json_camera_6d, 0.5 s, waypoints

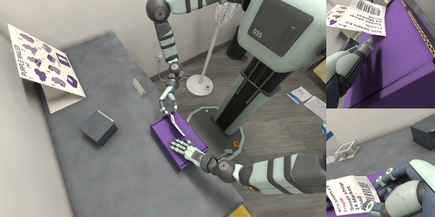R 38 15 696, 38 92 -12, -92 38 -3, 18, tips 13 24 104, 18 54 105, 4 54 105, -11 55 102. L 108 200 676, -17 39 91, 78 61 -12, 25, tips 47 -87 63, 23 -120 82, 4 -129 85, -15 -122 82. Base. Camera 1510, 0 -50 -86
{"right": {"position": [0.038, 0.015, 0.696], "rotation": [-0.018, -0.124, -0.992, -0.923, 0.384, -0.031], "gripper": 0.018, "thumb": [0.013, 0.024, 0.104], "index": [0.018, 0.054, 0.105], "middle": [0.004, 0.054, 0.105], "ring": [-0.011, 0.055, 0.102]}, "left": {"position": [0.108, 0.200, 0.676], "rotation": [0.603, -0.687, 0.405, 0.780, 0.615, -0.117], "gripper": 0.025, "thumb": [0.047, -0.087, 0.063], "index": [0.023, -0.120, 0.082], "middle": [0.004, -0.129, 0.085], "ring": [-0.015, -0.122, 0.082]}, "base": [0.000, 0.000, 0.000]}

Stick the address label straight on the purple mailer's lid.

{"right": {"position": [0.038, 0.034, 0.713], "rotation": [0.035, -0.127, -0.991, -0.921, 0.381, -0.081], "gripper": 0.018, "thumb": [0.013, 0.023, 0.104], "index": [0.018, 0.054, 0.105], "middle": [0.004, 0.055, 0.105], "ring": [-0.011, 0.055, 0.102]}, "left": {"position": [0.109, 0.203, 0.678], "rotation": [0.598, -0.694, 0.402, 0.788, 0.602, -0.133], "gripper": 0.021, "thumb": [0.047, -0.087, 0.063], "index": [0.023, -0.119, 0.081], "middle": [0.002, -0.122, 0.093], "ring": [-0.015, -0.121, 0.082]}, "base": [0.000, 0.000, 0.000]}
